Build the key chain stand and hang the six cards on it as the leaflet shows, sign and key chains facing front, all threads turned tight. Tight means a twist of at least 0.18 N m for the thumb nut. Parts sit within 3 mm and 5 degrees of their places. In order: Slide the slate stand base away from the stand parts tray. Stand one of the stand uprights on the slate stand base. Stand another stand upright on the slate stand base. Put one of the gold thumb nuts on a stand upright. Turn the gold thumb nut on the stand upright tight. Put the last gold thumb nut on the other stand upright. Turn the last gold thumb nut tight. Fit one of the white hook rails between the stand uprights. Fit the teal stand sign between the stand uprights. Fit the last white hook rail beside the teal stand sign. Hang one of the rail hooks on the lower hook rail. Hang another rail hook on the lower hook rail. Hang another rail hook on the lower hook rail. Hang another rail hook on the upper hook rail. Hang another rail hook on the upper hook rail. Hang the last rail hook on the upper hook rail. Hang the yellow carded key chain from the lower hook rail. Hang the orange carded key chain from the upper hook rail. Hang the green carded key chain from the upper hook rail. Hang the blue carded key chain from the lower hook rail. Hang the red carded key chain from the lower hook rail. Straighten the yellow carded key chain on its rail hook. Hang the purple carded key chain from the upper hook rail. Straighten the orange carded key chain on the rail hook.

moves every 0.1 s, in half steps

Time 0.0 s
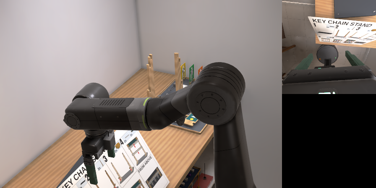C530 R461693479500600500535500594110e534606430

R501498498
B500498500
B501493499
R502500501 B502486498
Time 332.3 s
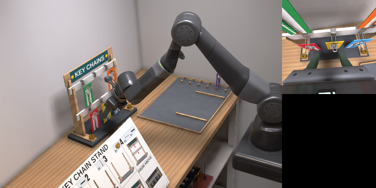C530 R446750642453582532557500582063e533637596

R503498546501500502500
R485498532
R476498524
R478498514
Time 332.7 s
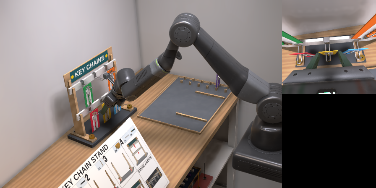C530 R443750648453582532557500582063e532639600

R487498510
hold
R501498502
hold
R502498499501500502460
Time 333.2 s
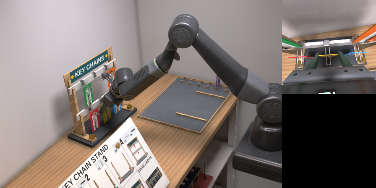C530 R441750649453582532557500582063e531641600

R502498499500500500460
R503498500500500500460
hold
hold
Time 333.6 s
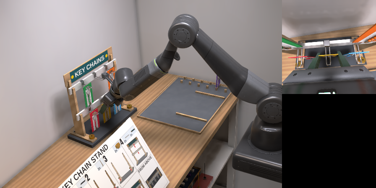C530 R441750649453582533557500582051e531641600

R502498499500500500490
R502498499500500500490
R502498499500500500490
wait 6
R500498500499502498500
hold
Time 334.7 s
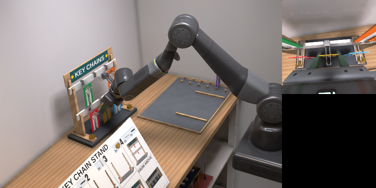C530 R441750649453582533557500582051e530641600

hold
hold
R503500500500500500512
hold
hold
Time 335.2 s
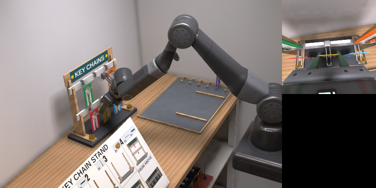C530 R441750649454583533557500582051e530641600

hold
R502498499
hold
hold
R503498500
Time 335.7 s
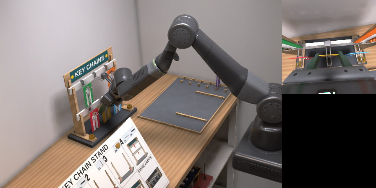C530 R441750649454583533557500582063e530641600

hold
hold
R511498494
R523498487
R542498479
